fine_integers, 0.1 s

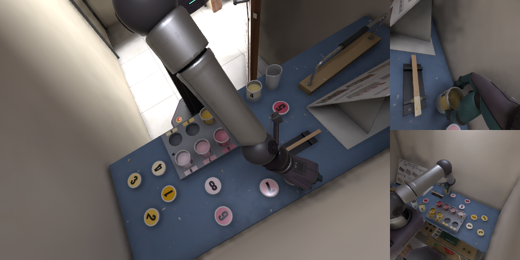R 690 99 61, 0 0 -100, 69 73 0, 48, tips 15 15 124, 24 77 126, 7 77 125, -10 40 60, -21 40 55. Base. Camera 733 -88 697, -47 -2 -88, 43 87 -25
68962,9856,6127,11627,29151,16,4765,1467,1453,12446,2358,7721,12556,651,7715,12528,-966,4001,6042,-2072,4006,5459,0,0,0

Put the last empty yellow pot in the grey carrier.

68949,9834,6782,11625,29155,5,3291,1690,4381,11825,2176,6105,12256,628,6293,12184,-968,4050,5779,-2087,3988,5314,-22,-3,-2
